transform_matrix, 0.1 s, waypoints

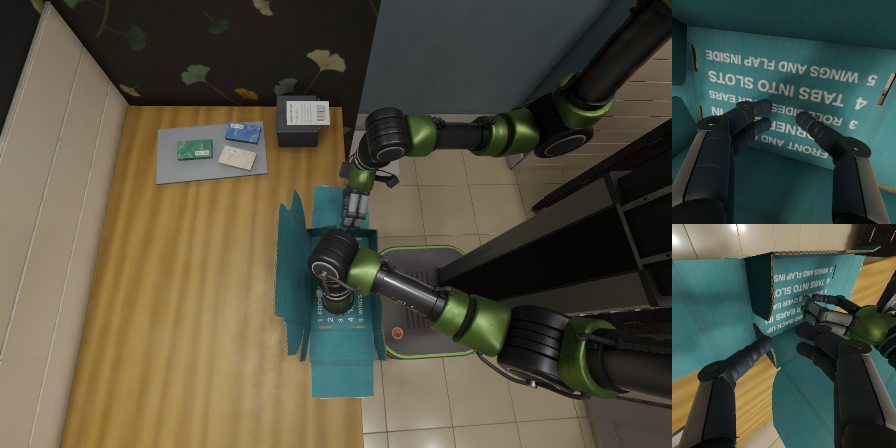R 415 -118 963, 23 60 -76, -7 79 60, 25, tips 0 -21 146, 12 21 147, -12 21 146. L 436 26 885, -12 -22 -97, -1 97 -23, 26, tips 0 22 145, 12 -21 147, -12 -21 147. Base. Camera 505 143 1675, -8 -33 -94, -100 6 7
right matrix: -0.971 -0.072 0.229 0.415 0.083 0.794 0.602 -0.118 -0.225 0.604 -0.765 0.963; gripper: 0.025; thumb: 0.000 -0.021 0.146; index: 0.012 0.021 0.147; middle: -0.012 0.021 0.146
left matrix: -0.993 -0.007 -0.115 0.436 0.019 0.974 -0.225 0.026 0.114 -0.225 -0.968 0.885; gripper: 0.026; thumb: 0.000 0.022 0.145; index: 0.012 -0.021 0.147; middle: -0.012 -0.021 0.147
base: 0.000 0.000 0.000

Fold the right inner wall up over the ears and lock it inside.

right matrix: -0.939 -0.071 0.338 0.407 0.069 0.920 0.386 -0.156 -0.338 0.385 -0.859 0.964
left matrix: -0.992 -0.006 -0.125 0.433 0.025 0.970 -0.241 0.027 0.122 -0.242 -0.963 0.871; gripper: 0.047; thumb: 0.000 0.043 0.149
base: 0.000 -0.001 0.000
